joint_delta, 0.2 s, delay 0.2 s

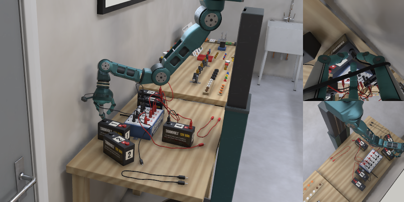R joints -25 30 75 21 -99 107, 503 192 143, 7 -31 -95, 20 -93 32, 26, tips 0 -25 153, 16 9 152, -18 10 153. Torso joints 791. Base. Camera -135 1632 888, 25 -89 -39, -95 -29 6

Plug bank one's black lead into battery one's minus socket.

R561489538611476474474t500510497i492495496m509495496 B500500500
